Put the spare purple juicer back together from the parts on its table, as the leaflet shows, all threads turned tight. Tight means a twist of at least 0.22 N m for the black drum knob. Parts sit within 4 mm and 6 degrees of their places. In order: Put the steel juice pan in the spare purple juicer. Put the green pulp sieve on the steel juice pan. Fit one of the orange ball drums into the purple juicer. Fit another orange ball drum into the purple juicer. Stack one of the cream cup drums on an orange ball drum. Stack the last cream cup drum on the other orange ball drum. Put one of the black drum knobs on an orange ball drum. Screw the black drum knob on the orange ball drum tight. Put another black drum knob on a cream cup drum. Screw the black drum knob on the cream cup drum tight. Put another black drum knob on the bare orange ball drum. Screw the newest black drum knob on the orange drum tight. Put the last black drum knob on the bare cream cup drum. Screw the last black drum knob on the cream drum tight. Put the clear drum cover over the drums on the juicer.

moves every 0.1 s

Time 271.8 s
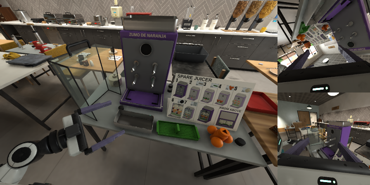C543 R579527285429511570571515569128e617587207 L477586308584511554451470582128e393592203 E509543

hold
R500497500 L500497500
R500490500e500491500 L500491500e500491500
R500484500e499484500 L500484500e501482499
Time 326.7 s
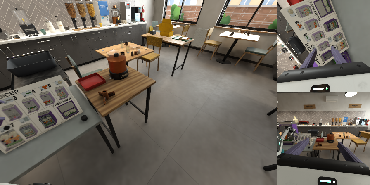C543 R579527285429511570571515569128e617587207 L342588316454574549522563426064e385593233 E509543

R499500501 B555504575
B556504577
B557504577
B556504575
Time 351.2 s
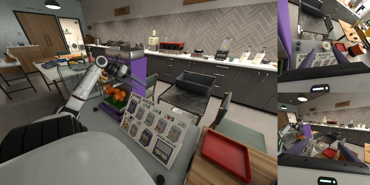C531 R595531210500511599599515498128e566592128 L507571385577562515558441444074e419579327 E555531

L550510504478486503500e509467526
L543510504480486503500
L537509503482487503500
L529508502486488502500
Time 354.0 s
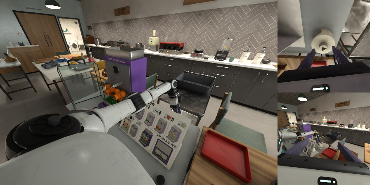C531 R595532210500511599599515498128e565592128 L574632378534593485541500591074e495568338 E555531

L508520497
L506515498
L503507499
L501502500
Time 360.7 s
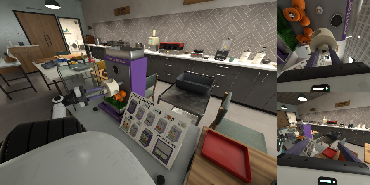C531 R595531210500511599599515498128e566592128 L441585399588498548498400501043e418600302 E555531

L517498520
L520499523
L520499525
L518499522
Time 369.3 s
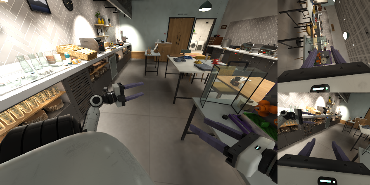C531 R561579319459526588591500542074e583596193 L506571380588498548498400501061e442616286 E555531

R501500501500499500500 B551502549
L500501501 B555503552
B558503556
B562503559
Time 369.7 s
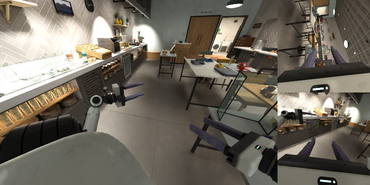C531 R561579319458526587590500543074e580595189 L506571380588499548498400501061e440616285 E555531

B565504561
B567504564
R499501501 B568504566
L499500500 B570504567
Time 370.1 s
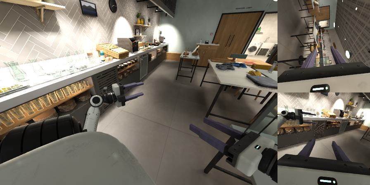C531 R561579319458526587590500543074e579595189 L506571380588499548498400501061e440616285 E555531

B572505568
B573505569
B573505570
B572505569
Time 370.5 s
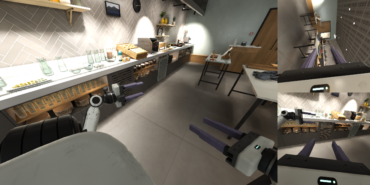C531 R561579319458526587590500543074e583595194 L506571380588499548498400501061e441616286 E555531

B572505569
B571504568
B569504566
B567504564
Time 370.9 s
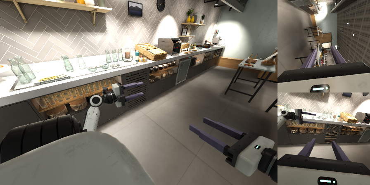C531 R561579319458526587590500543074e583595194 L506571380588499548498400501061e441616286 E555531

B565504562
B562503560
B559503557
B556503553
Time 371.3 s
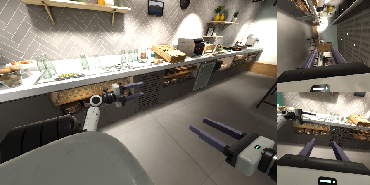C531 R561579319458526587590500543074e580595190 L506571380588499548498400501061e440616285 E555531

B552502549
B548502545
R500499499 B544502542
L500500500 B539501537
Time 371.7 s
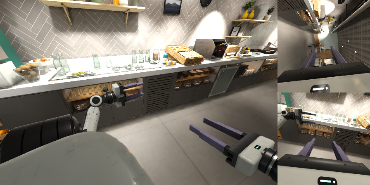C531 R561579319458526587590500543074e581595191 L506571380588499548498400501061e440616285 E555531

B533501532
B528501527
B523501523
L500500500 B518500517
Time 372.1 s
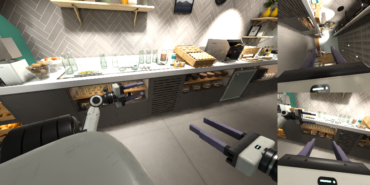C531 R561579319458526587590500543074e582595192 L506571380588499548498400501061e441616286 E555531

R501500499500501500500 L501500500 B513500512
L501499499 B507500506
B503500501
B504500496
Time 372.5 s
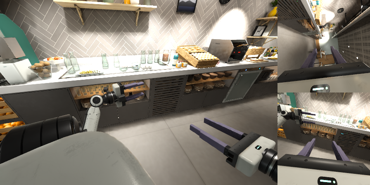C531 R561579319459526587591500542074e583595193 L506571380588498548498400501061e442616286 E555531

B510500491
B516499486
B522499482
B528500477
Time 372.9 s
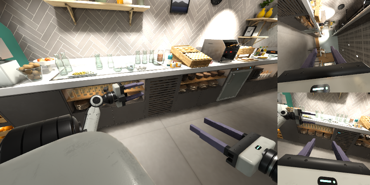C531 R561579319459526588591500542074e582595193 L506571380588498548498400501061e440616285 E555531

B533500472
R501501500 L502501501 B538499468
R501500499 B542498464
B547498460
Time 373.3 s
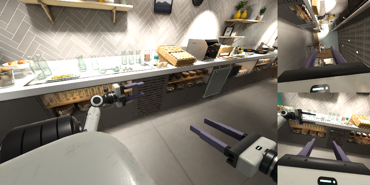C531 R561579319459526588591500542074e582595193 L506571380588498548498400501061e439616284 E555531

B551498457
B555498453
B558497450
R501500500 B562497447
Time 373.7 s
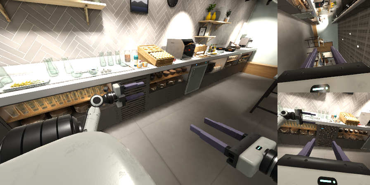C531 R561579319459526587591500542074e581595193 L507571380588498548498400501061e438616283 E555531

L501500500 B565497445
B567497443
B569496441
B570496440
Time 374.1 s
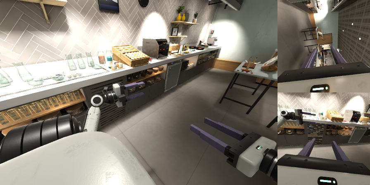C531 R562579319459526587591500542074e581595193 L507571380588498548498400501061e437616283 E555531

B572496439
B572496438
B573495438
B572495438
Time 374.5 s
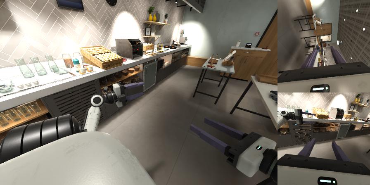C531 R561579319459526587591500542074e581595193 L507571380588498548498400501061e437616283 E555531

B572496438
B571496439
B569496441
B567497443
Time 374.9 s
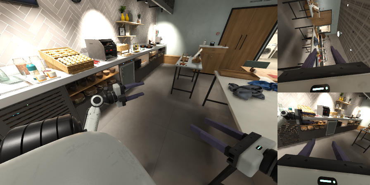C532 R561579319459526587591500542074e583595193 L507571380588499548498400501061e442616286 E555531

B565497445
B562497447
B559497449
B555497452
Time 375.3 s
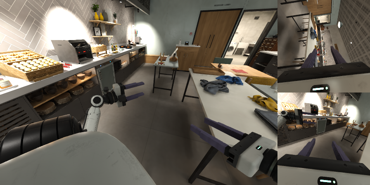C531 R561579319459526587591500542074e581595193 L507571380588499548498400501061e438616284 E555531

B551498456
B547499460
B543499463
B538499467
